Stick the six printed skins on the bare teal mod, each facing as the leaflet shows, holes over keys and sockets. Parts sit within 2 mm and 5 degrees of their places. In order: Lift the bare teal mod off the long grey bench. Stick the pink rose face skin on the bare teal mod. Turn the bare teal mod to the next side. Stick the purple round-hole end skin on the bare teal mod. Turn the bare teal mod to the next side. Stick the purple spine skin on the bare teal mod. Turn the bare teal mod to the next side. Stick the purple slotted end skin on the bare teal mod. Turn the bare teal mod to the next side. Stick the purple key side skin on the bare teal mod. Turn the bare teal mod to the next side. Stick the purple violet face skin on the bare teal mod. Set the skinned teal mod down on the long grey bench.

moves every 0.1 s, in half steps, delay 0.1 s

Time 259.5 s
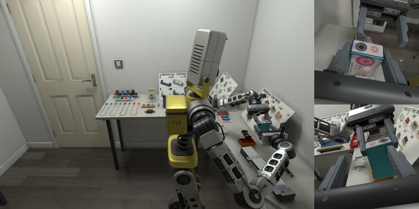C527 R641653459506504600600495495076e579668368 L645652464499542409401509505053e601666556

R522532541
R510512544501500498500
R504504535
R500500520
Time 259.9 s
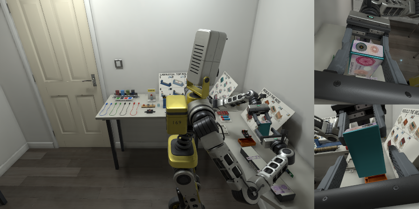C527 R645660465504500600600491496076e582671374 L645652464499542409401509505053e601666556

hold
hold
hold
R500500500500500500460
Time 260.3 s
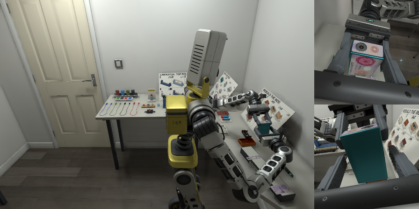C527 R646660468505500600600492495076e582672376 L645652464499542409401509505053e601666556

R500500500500500500460
R500500500500500500460
R499500502500500500490
R500500500500500500490 L502498501500500500523
R500500500500500500490
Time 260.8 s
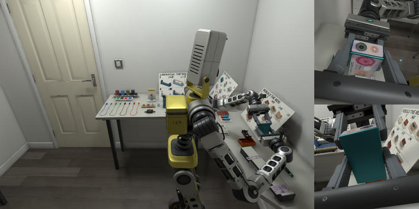C527 R646660468505500600600492495053e583672376 L645652464498542409401508506053e601666556

R500500500 L500500500
hold
L500498507
L501490523
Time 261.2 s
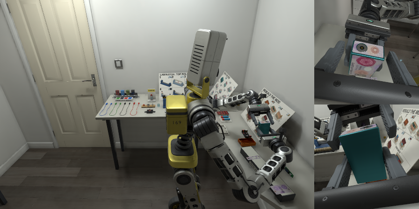C527 R646660468505500600600492495053e583672376 L645651464499542409401508505076e601666556

L499482539500500500504
L499476549
R500498497500500493500 L498482536500500500509
R499500494500500483500 L499494504
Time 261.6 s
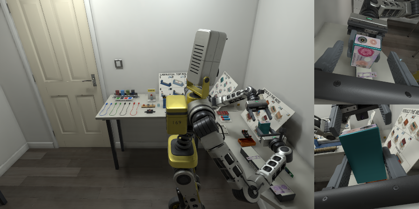C527 R646660468505500600599491495053e583672376 L645647473499542409401509505089e600664561

R499500492500500470500 L499504482500500500507
R501498488499500454500 L499508474
R501498486497500443500 L499508477500500500506
R500498483496500438500e491504498 L499508477
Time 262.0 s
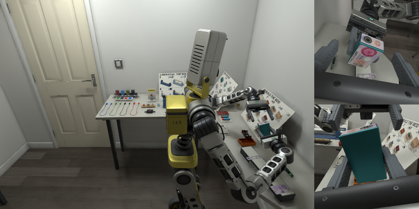C527 R646660466505500600593465495053e581673376 L645648469499542409401508505102e600664560

R499498482497500436500e490506500 L499508477500500500505
R500498483498500434500e490508503 L499510477
R499498484498500434500 L499510477
R500498483497500436500 L500508480
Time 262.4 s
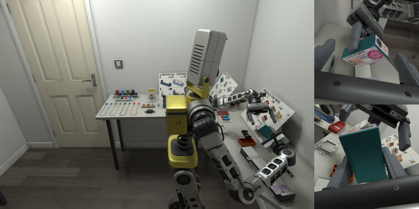C527 R646659462505500600567425497053e579674377 L645650465499542409401508505107e601665557

R500498483497500436500 L499506484
R500498483497500436500
R499498484496500438500
R499498484498500442500
